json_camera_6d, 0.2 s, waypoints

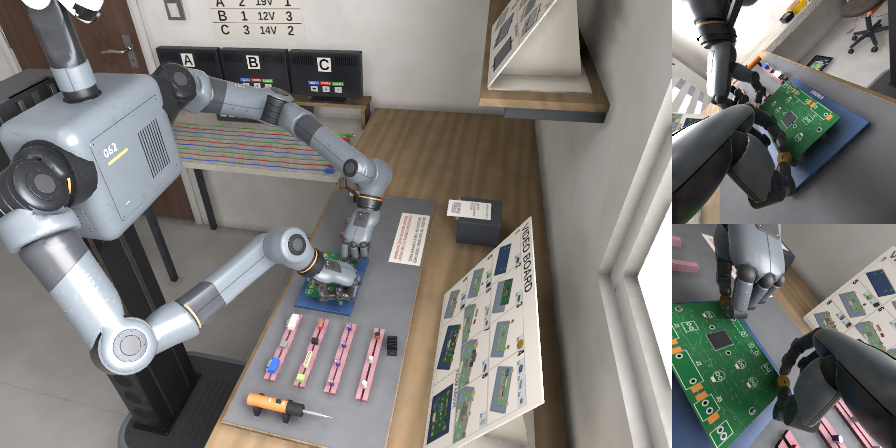R 12 172 1101, 6 79 61, 99 -14 8, 5, tips 16 31 107, 25 60 109, 6 44 67, -13 42 60. L 52 87 1211, 7 79 61, 41 -58 70, 4, tips 17 -31 107, 25 -59 109, 6 -45 64, -14 -43 57. Base. Camera 1653, -6 -79 -61
{"right": {"position": [0.012, 0.172, 1.101], "rotation": [-0.143, -0.602, 0.786, 0.988, -0.137, 0.075], "gripper": 0.005, "thumb": [0.016, 0.031, 0.107], "index": [0.025, 0.060, 0.109], "middle": [0.006, 0.044, 0.067], "ring": [-0.013, 0.042, 0.060]}, "left": {"position": [0.052, 0.087, 1.211], "rotation": [-0.909, -0.197, 0.367, 0.410, -0.582, 0.702], "gripper": 0.004, "thumb": [0.017, -0.031, 0.107], "index": [0.025, -0.059, 0.109], "middle": [0.006, -0.045, 0.064], "ring": [-0.014, -0.043, 0.057]}, "base": [0.000, 0.000, 0.000]}

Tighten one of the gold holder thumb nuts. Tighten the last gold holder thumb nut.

{"right": {"position": [0.012, 0.175, 1.100], "rotation": [0.265, -0.600, 0.755, 0.962, 0.116, -0.245], "gripper": 0.000, "thumb": [0.019, 0.042, 0.103], "index": [0.024, 0.048, 0.102], "middle": [0.006, 0.045, 0.066], "ring": [-0.013, 0.042, 0.059]}, "left": {"position": [0.051, 0.088, 1.208], "rotation": [-0.679, -0.410, 0.609, 0.731, -0.453, 0.511], "gripper": 0.000, "thumb": [0.019, -0.042, 0.103], "index": [0.024, -0.048, 0.102], "middle": [0.006, -0.044, 0.064], "ring": [-0.013, -0.042, 0.057]}, "base": [0.000, 0.000, 0.000]}
